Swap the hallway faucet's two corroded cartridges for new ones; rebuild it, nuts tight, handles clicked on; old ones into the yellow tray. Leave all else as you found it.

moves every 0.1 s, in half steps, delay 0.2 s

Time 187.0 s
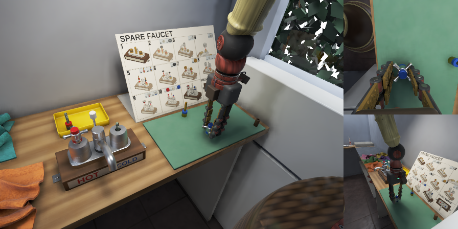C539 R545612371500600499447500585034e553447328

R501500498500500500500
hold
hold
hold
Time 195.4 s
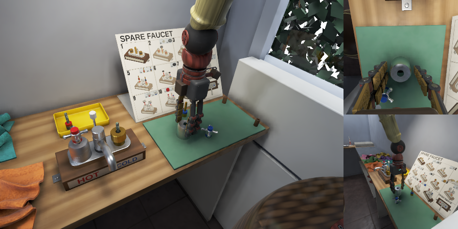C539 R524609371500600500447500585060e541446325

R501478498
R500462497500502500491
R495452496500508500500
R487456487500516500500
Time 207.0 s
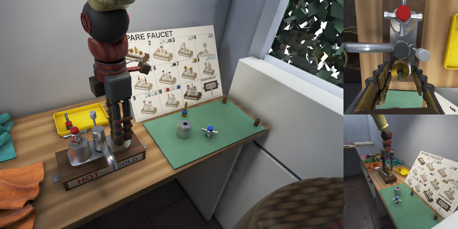C539 R475597348500600500458499591046e516440305

R501496498500570500500
R501496498500520500500
R501496498500458500500
R502496501500412500500
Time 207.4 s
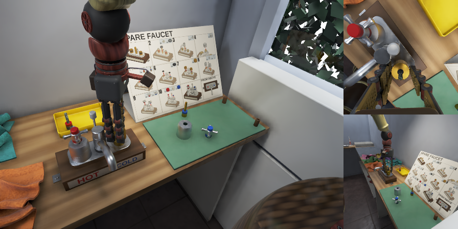C539 R475597348500600500506500600040e516440305

R503496500500390500500
R503496500500386500490
R503496500503386500500
R503496500503386500510
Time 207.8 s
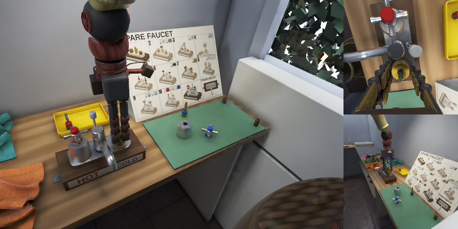C539 R475597348500600500449500586039e516440305

R503496500501386498507
R503496500500392500500
R503496500500430500500
R503496500502480501500
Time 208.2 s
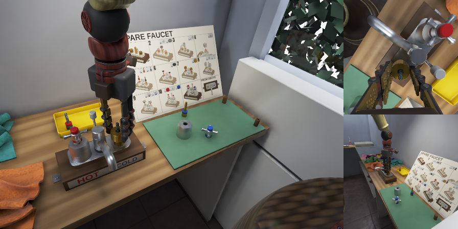C539 R475597348500600500403500523039e516440305

R503496497502542501500
R503496497500588500500
R503496497500610500500
R501498498500614500500
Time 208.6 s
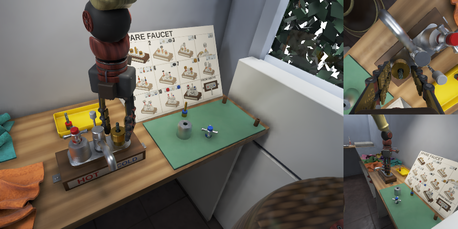C539 R475597348499600500405499532046e516439305

R503498497500614500500
R503496500500614500486
R503496500499614502500
R503496500499606502500
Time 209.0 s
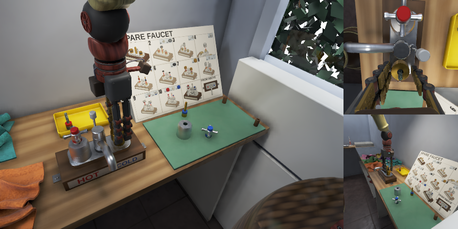C539 R475597348500600500458500591046e516440305

R504496498500568500500
R503496497500520500500
R501496498502460501500
R500496500502414501500
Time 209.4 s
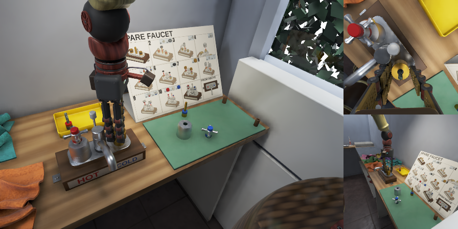C539 R475597348500600500506500600040e516440305

R500496500501390498500
R500496500501386498490
R501496498502386501500
R503496500502384501510
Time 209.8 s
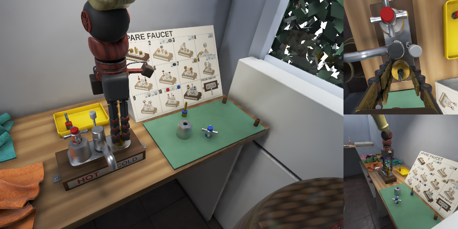C539 R475597348501600500441500581039e516440305

R503498500502384501507
R503498500502394501500
R503496500500432500500
R503496497500480500500
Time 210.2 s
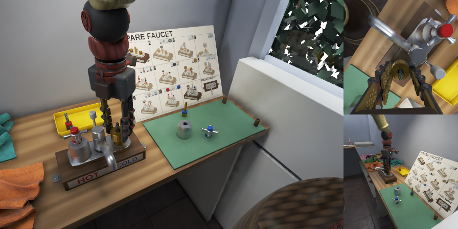C539 R475597348500600500401500514044e516440306

R503496497500540500500
R503496497502586501500
R501496498502610501500
R503496497500614500500
